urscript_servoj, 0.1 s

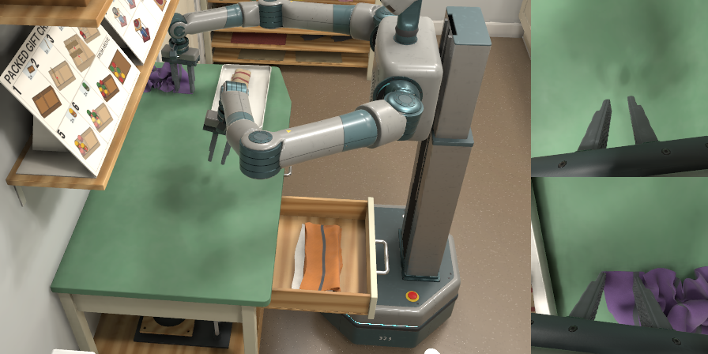R joints 82 24 -79 51 80 -92 126, 792 -271 815, -1 0 -100, 98 -19 -1, 48. L joints 99 38 -102 115 78 -78 -11, 605 160 861, 26 0 -97, 97 0 26, 30. Torso joints 605. Base. Camera 298 1636 2195, 8 -72 -69, -100 -9 -2
servoj([1.4384, 0.4243, -1.3770, 0.8832, 1.3876, -1.6023, 2.2040]) # right
rq_move(159) # right
servoj([1.7199, 0.6549, -1.7888, 2.0127, 1.3606, -1.3544, -0.1833]) # left
rq_move(196) # left
set_torso([0.605])
set_base([0.000, 0.000, 0.0000])

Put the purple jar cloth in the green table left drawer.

servoj([1.4394, 0.4180, -1.3770, 0.8687, 1.3867, -1.6009, 2.1961]) # right
set_base([0.000, 0.000, -0.0001])
